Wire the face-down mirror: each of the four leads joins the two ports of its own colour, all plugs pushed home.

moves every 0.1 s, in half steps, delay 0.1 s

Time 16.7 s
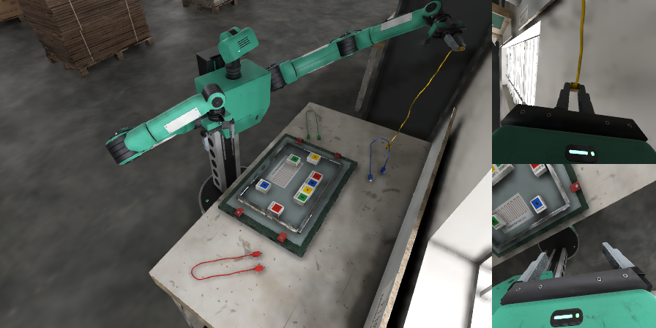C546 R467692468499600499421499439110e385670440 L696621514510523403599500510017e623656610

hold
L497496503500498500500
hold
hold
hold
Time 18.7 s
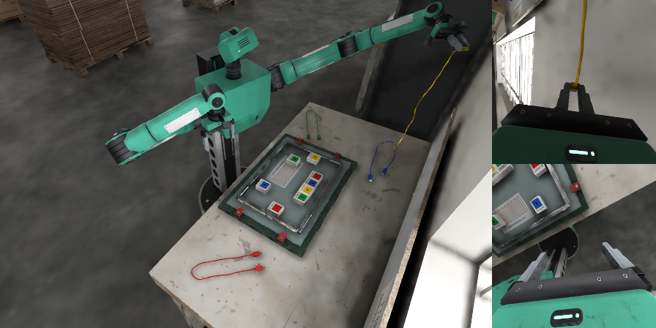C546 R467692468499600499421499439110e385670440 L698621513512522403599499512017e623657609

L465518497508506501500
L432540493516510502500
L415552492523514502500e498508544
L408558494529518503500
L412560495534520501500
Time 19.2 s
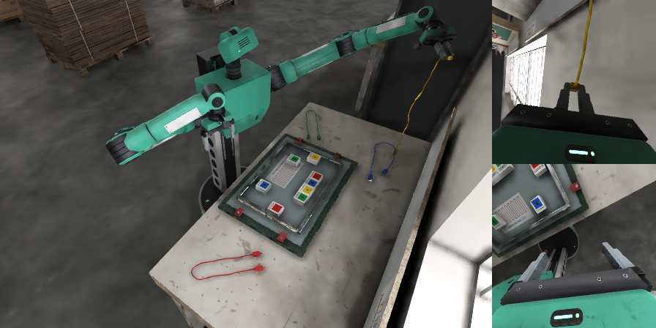C546 R467692468499600499421499439110e385670440 L684630512504535406600499504017e623659617

L420564496534520501500
L425560500532520500500
L429558506533520498500
L430554509534520496500e494488500
L430552509532520495500
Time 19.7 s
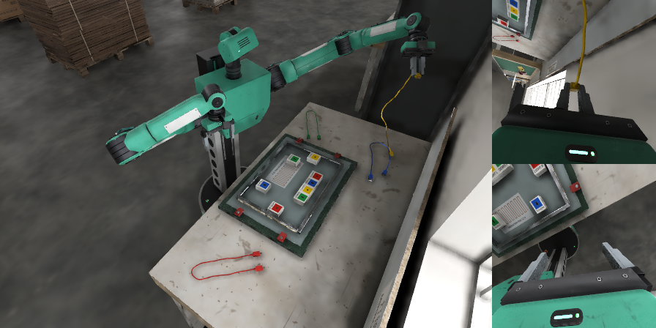C546 R467692468499600499421499439110e385670440 L663648512489563423599499485017e622659621

L435544511530518495500
L444540512528516494500
L451534511524514494500
L457528511519512495500
L474512507
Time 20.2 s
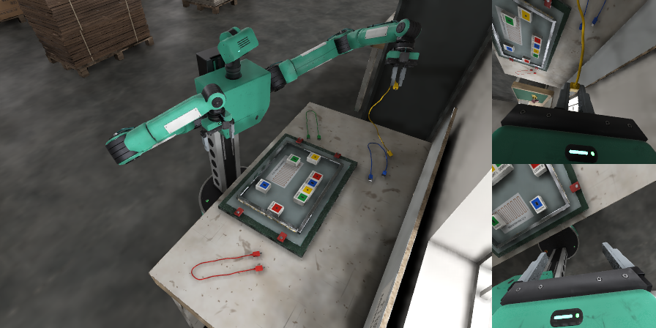C546 R466692468499600499421499439110e385670440 L648660515483581444595499470017e621657621

hold
L499498504
L499498502500500500500
hold
hold
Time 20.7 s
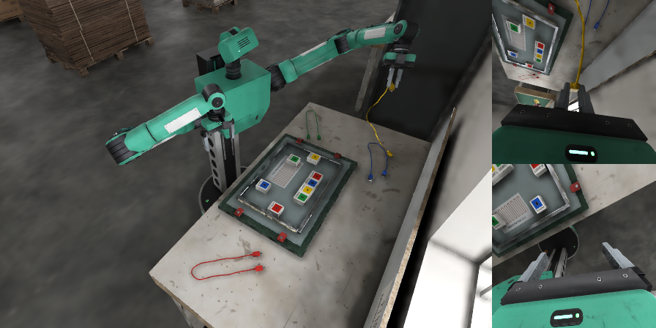C546 R467692468499600499421499439110e385670440 L646661515483582446595499468017e621657621

hold
L496498500
hold
hold
hold
L505454504
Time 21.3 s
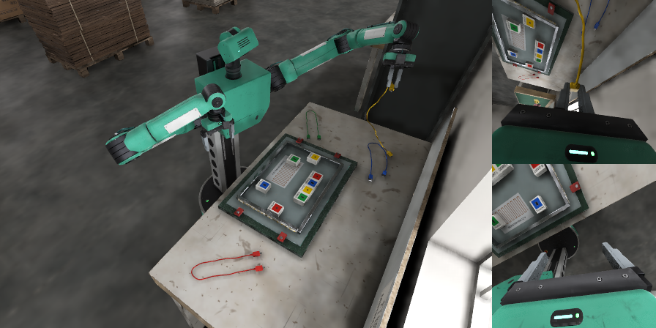C546 R466692468499600499421499439110e385670440 L646661515483582446595499468017e621657621

L513410510e487452463
L513392511e479442455
L509396514e478446453
L506394522e476448452
L500400532501498498500e474450462
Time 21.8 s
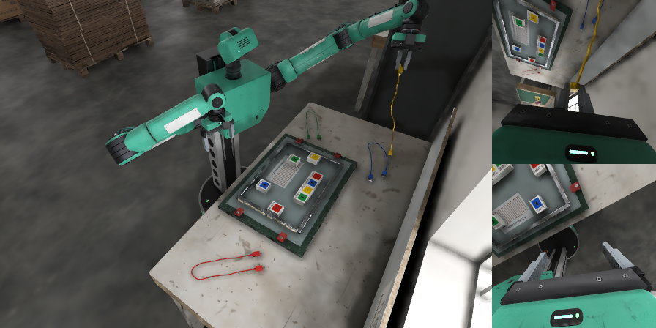C546 R466692468499600499421499439110e385670440 L649640517482582446595500468017e617646613

L483418554e478464496
L462440573500500500500e486484535
L451474586e497510568
L444506588e503534585
L444542572e510554588
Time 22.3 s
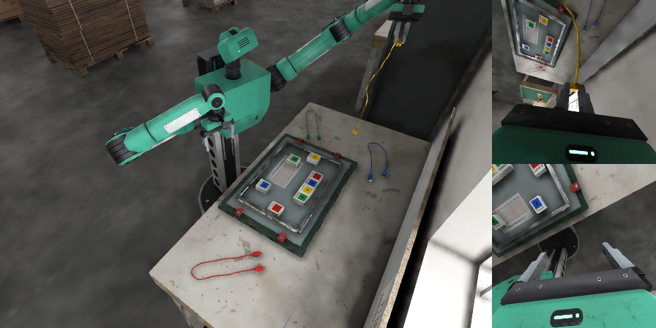C546 R466692468499600499421499439110e385670440 L643621533483583446595499468017e612640618

L448570550502502501500e514566579
L458590524509510499500e514558551
L465600506517518496500e514548525
L467600491522524494500e511530504
L463594485525526491500e509516493
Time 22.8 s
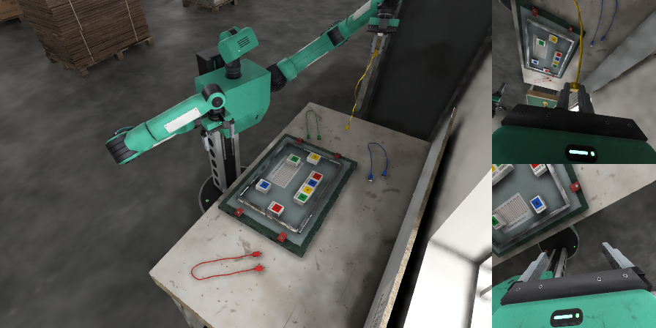C546 R467692468499600499421499439110e385670440 L631640545482586453593499462017e616655636

L460586482524526488500e510508487
L459580479523526485500e507500481
L459576479523526485500e507494477
L458572477521526485500e507490471
L456568474519526484500e505486465
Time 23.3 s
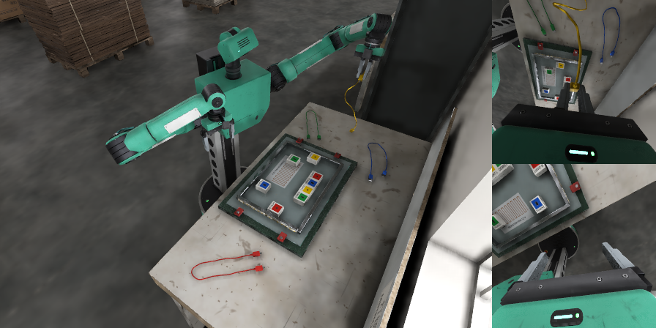C546 R466692468499600499421499439110e385670440 L621665539484596478580499440017e618657632

L456564474520526482500
L456562474518526481500
L456562474518528481500
L456562474517528479500
L456560474515526478500e500476446
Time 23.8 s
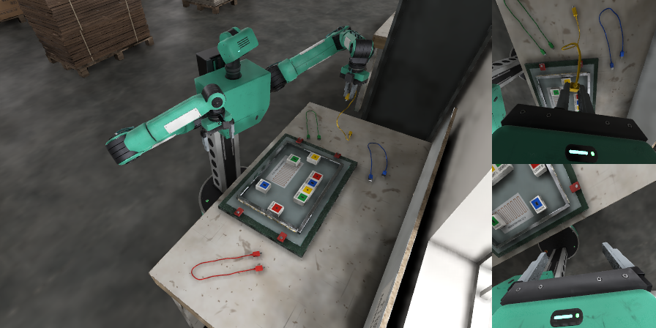C546 R466692468499600499421499439110e385670440 L609684532499600499562500422017e619653622

L456560474513526477500e497474443
L456560474513526479500e496476438
L456562474511526477500
L458562475510526476500
L458564475510526476500
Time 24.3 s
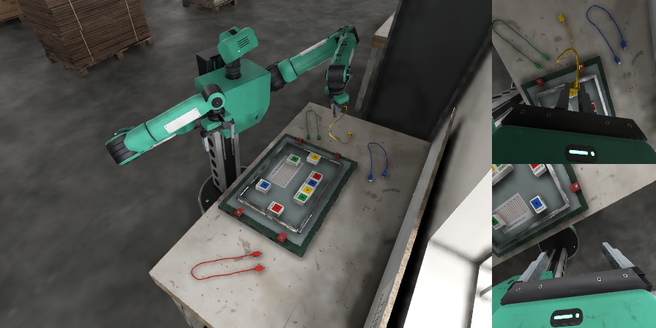C546 R466692468499600499421499439110e385670440 L597701524523597510541500409017e618646606

L458566475508526475500
L457566472505526476500e480486408
L456570474505526476500e474488402
L459574478506526474500
L465578480503526475500
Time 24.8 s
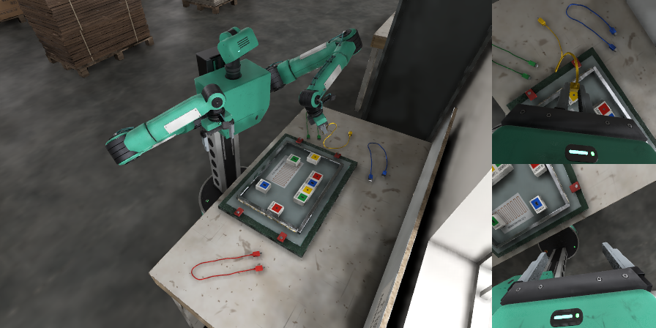C546 R466692468499600499421499439110e385670440 L586721515547588508516500401017e614642581

L475580486501524477500
L488578493500522478500e479526417
L494570500500518483500e484528431
L497554503498514488500e489528451
L500530504498508493500
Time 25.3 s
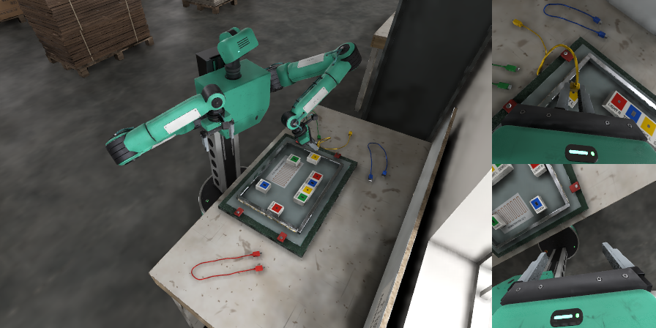C546 R466692467499600500421499439110e385670440 L580743511566575497495501400017e607648556

hold
hold
hold
hold
hold
L501500503
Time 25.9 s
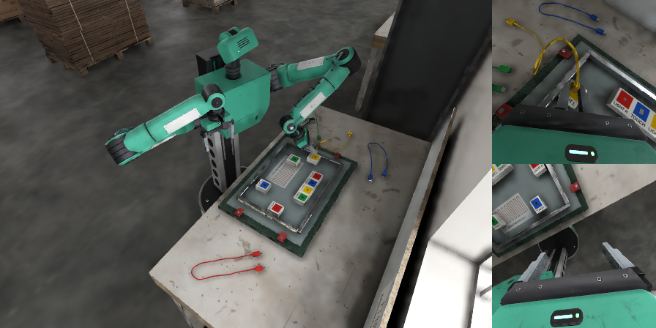C546 R466692468499600500421499439110e385670440 L580747511568573494491500400017e606650553

L503500503
hold
hold
L499508497e505516493
L499516491e511530489
L500516494e511536489
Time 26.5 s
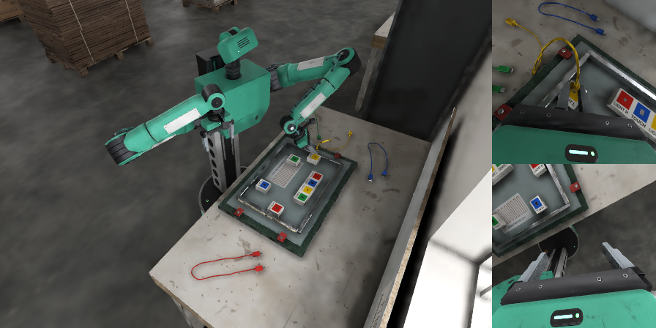C546 R466692468499600499421499439110e385670440 L580748511568573494492500400017e607652552

L501512498e512528496
L499508502e506520496
L499506504
L499508504
L500508504
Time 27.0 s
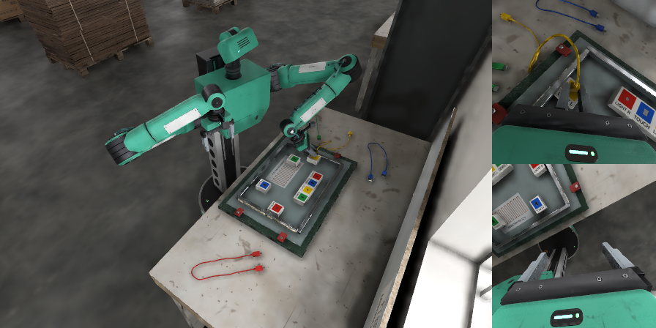C546 R466692468499600499421499439110e385670440 L580751510568573494492500400017e609658551

L501506503
L501506503
hold
hold
L501510503
L501516503
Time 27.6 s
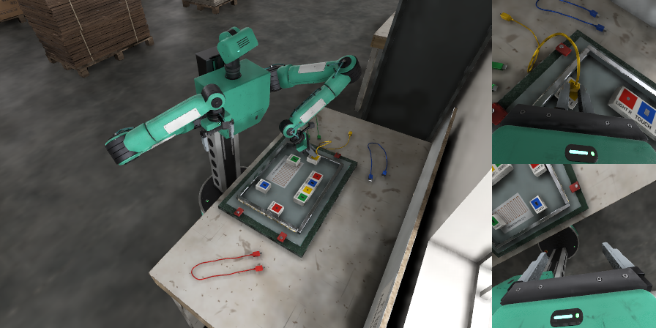C546 R466692468499600500421499439110e385670440 L580752510569572494492500400017e609658550

L501518503
L501522503
L501524503
L501522503
L501520503
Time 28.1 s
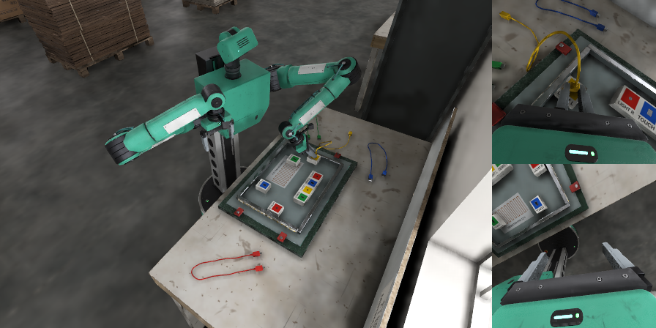C546 R466692468499600499421499439110e385670440 L580753510570571494492500400017e609660549

hold
hold
L501514503
L501506503
L500502504
L499498504
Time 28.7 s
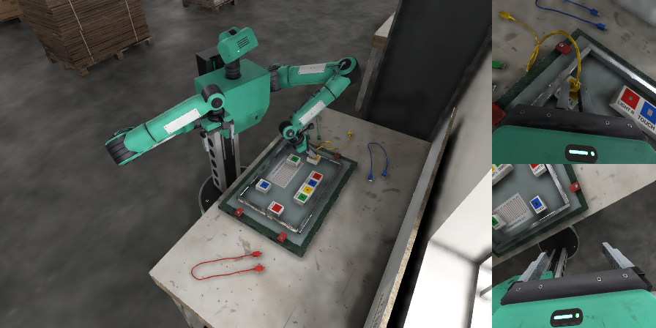C546 R466692467499600500421499439110e385670440 L580753510569572494492500400017e609660549

L499496504
hold
hold
L499498504500500500500
hold
hold
hold
L499498502
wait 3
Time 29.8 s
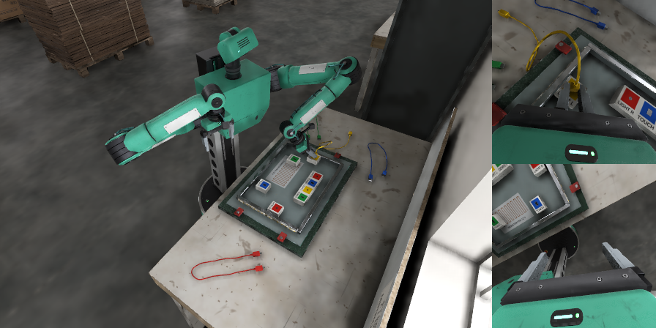C546 R466692468499600500421499439110e385670440 L580753510568573494492500400017e610660550

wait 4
L499498502500500500521
hold
hold
L501500503
L499498504
L484474509
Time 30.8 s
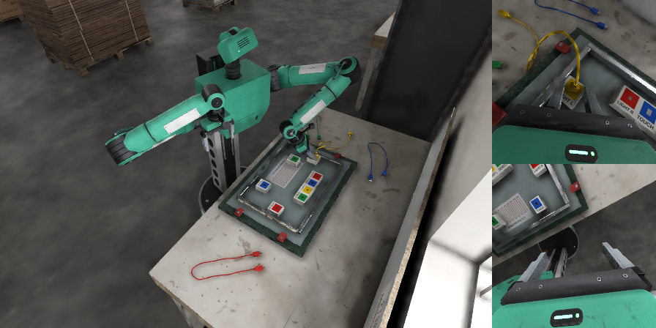C546 R466692468499600500421499439110e385670440 L580753510568573494492500400038e610660550

L465448512
L469434520502510507500
L482432529504520517500
L504440538504524523500
L522450541504526523500
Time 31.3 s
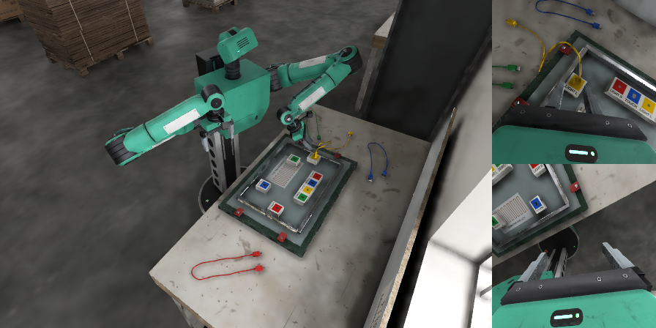C546 R466692467499600500421499439110e385670440 L574738515561579489481501402038e611652558

L531462540506528522500e545504647
L534470539508528523500e539518651
L538476541508528523500
L540482540509528521500
L542486536512528520500
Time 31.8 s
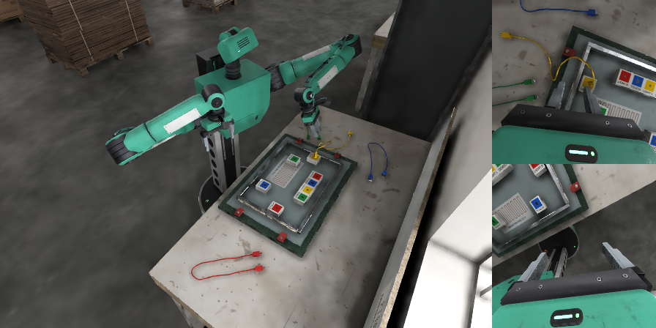C546 R466692468499600500421499439110e385670440 L584729526538591481456500410038e622655600

L543488534512526520500
L541492533512526518500
L543494534515528517500
L543496534517528517500
L541498533517528517500
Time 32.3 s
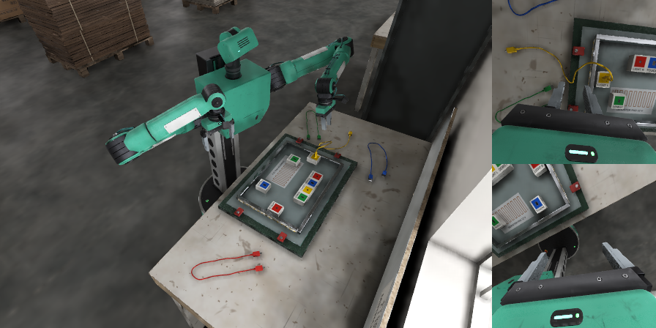C546 R466692468499600500421499439110e385670440 L596727535515598486434500425038e624669627

L541500533518528514500e496518526
L541500533518528514500e495508517
L541502531518528514500
L541504531519528512500
L541506533522526511500
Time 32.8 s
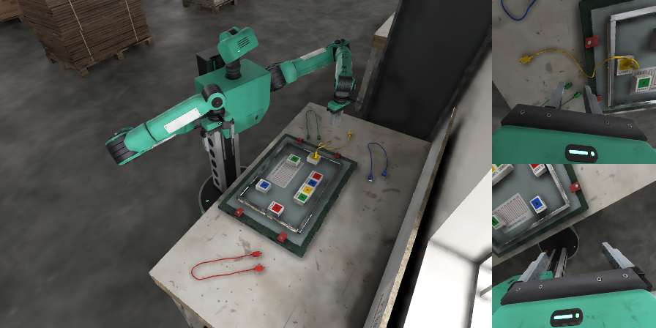C546 R466692468499600499421499439110e385670440 L608727544498600502416499446038e623675636

L541508533522526509500
L540510531520528508500
L540512531523528507500
L539512532524528505500
L539514532524528505500
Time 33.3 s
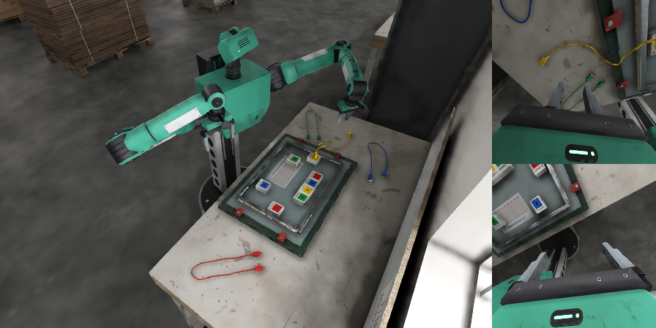C546 R466692468499600499421499439110e385670440 L619730553492597524405500469038e624676634

L541518531524528505500e506492479
L541520531523528502500e505490476
L540522531523528501500
L538526530523528501500
L536530529524528499500
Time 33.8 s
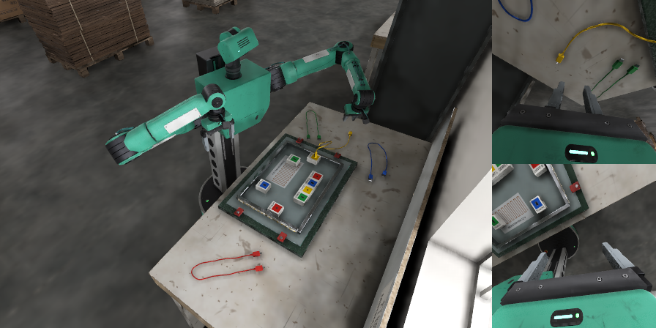C546 R466692468499600499421499439110e385670440 L631736561498589546400500496038e625675629

L538534530525528497500
L535540527523528496500
L531546525523528496500
L524548520521526495500e508502469
L516546515517522494500
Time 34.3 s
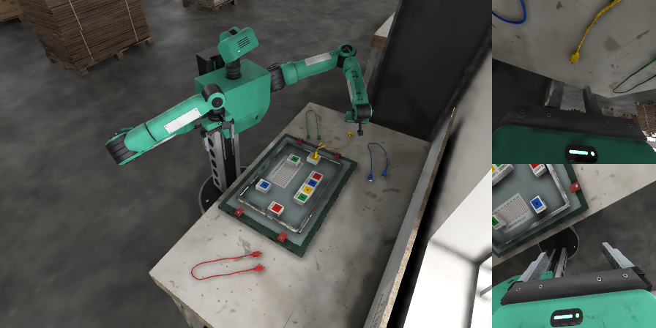C546 R466692468499600499421499439110e385670440 L641748568514576564403499523038e627677623

L509542510515518495500
L504538506512516496500
L501522503
L499506502501502498500
hold
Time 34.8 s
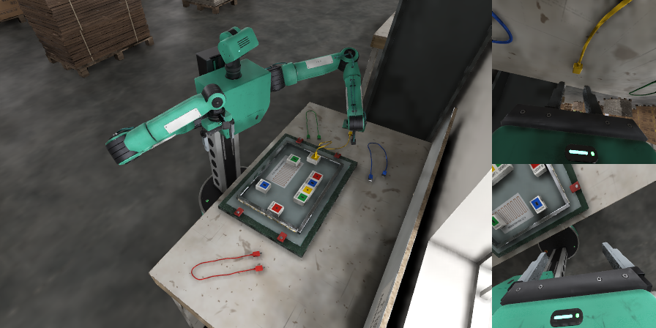C546 R466692468499600499421499439110e385670440 L643758569526568569406500535038e629679616

hold
hold
hold
L497498501
L496498500
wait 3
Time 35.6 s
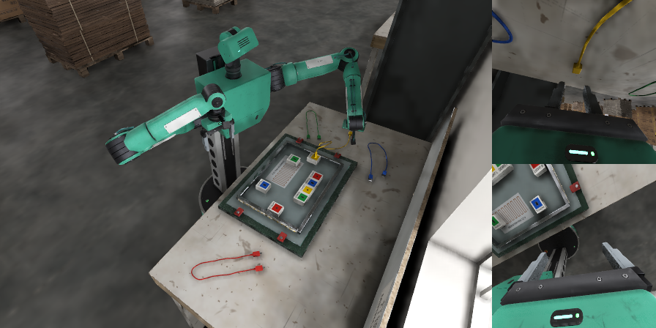C546 R466692468499600499421499439110e385670440 L643757569526568569406500535038e629679616

L498518499500500500492
L497536501498498499500
L497540501
L499532502
L499524502
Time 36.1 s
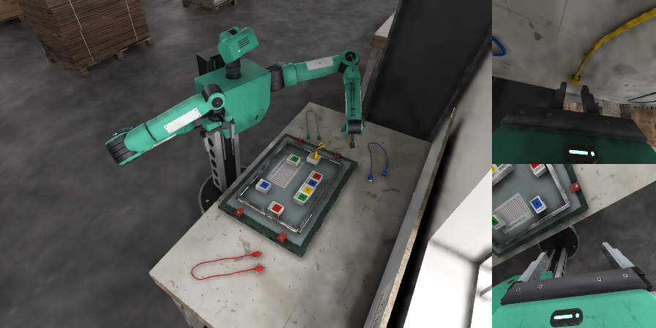C546 R466692468499600499421499439110e385670440 L643765569525568568406500534030e629681614

L497514501
L497506501
hold
L500500500499500502470
hold
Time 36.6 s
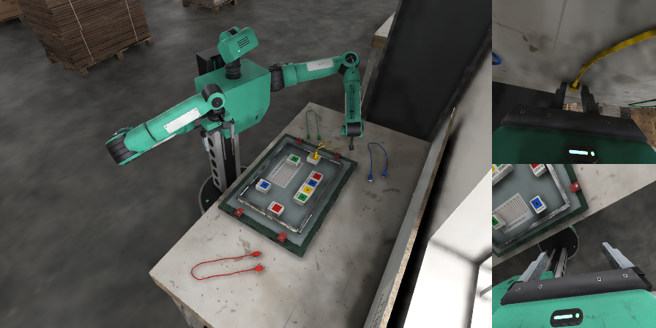C546 R466692468499600499421499439110e385669440 L643768569525568568406500534030e630683613

hold
L499500502
hold
hold
hold
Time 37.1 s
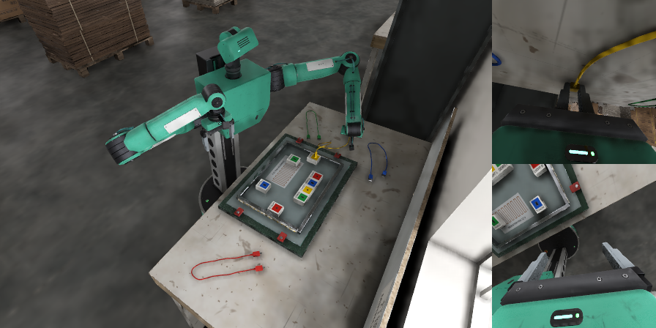C546 R466692468499600499421499439110e385670440 L642768569525569568406500534017e630683612

hold
L494470493494494500500
L487438484488486504500
L476422469483478506500
L466422456479472505500
L461428446477472504500
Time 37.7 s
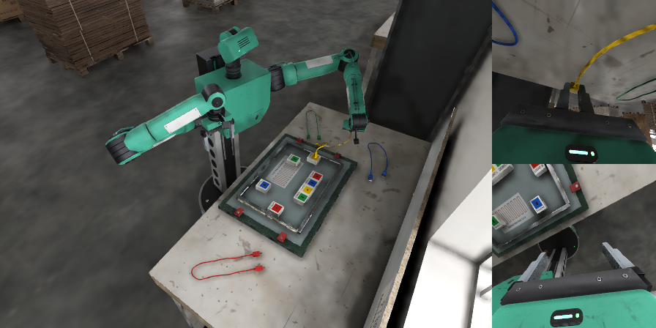C546 R466692468499600499421499439110e385669440 L639755564515576563403500522017e629680616

L458438443477472504500
L456446442476470501500e497476486
L454454441476472501500
L455458439476472501500
L455464439475472499500
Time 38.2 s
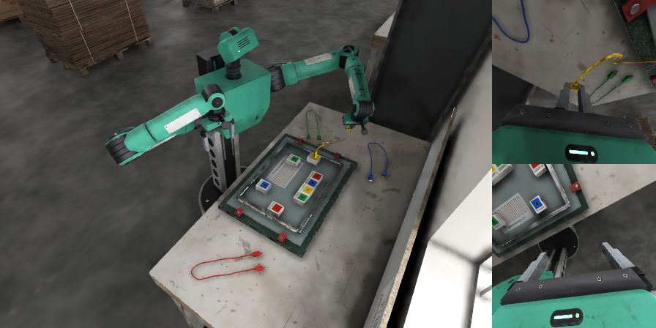C546 R466692468499600499421499439110e385670440 L627739547498589546400500495017e628675615

L455468439475472497500
L455470439476472495500e498482482
L455474439476472495500e498480484
L455476439476472495500e498484482
L455478439475472492500e497484480
